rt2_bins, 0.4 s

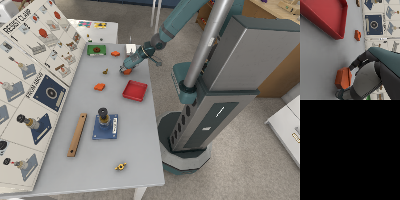R 117 463 18, 46 26 -85, -50 87 -1, 36, tips 15 12 124, 15 81 126, 6 44 74. Base. Camera -544 478 539, 63 -17 -75, -13 -99 11

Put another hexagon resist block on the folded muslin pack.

0 128 128 127 128 128 128 190 128 133 128 128 121 128 128 128 128 128 128 128
